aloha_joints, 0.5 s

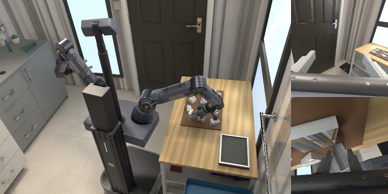R joints 79 44 25 91 -7 74 -136, 251 -434 802, -9 72 -68, -98 4 17, 35. L joints 98 9 15 117 62 99 34, 274 413 1075, 83 -56 -7, -56 -83 2, 110. Torso joints 498. Base. Camera -982 -775 2060, 67 38 -64, 42 -90 -10
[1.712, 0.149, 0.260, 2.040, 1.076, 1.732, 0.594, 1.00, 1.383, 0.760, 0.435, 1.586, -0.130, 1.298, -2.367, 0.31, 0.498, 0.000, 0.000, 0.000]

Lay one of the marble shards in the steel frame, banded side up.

[1.712, 0.149, 0.260, 2.040, 1.076, 1.732, 0.594, 1.00, 1.393, 0.655, 0.449, 1.624, -0.122, 1.322, -2.365, 0.00, 0.498, 0.000, 0.000, 0.001]
